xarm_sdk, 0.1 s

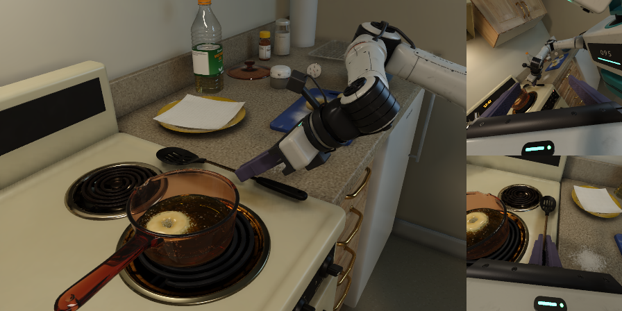R 549 -324 39, 56 -51 -65, -67 -74 0, 8. L 371 100 207, 1 -99 -14, -91 5 -41, 128. Camera 671 249 412, -15 -85 -50, -98 19 -3
right.set_servo_cartesian([549.1, -323.6, 39.4, 179.9, -49.3, -42.1])
right.set_gripper_position(51)
left.set_servo_cartesian([371.3, 100.3, 207.3, -109.0, -64.1, -162.2])
left.set_gripper_position(850)

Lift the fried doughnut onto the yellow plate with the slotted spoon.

right.set_servo_cartesian([543.6, -315.1, 74.5, 179.9, -48.6, -40.6])
right.set_gripper_position(0)
left.set_servo_cartesian([371.1, 100.4, 207.4, -109.0, -64.1, -162.2])
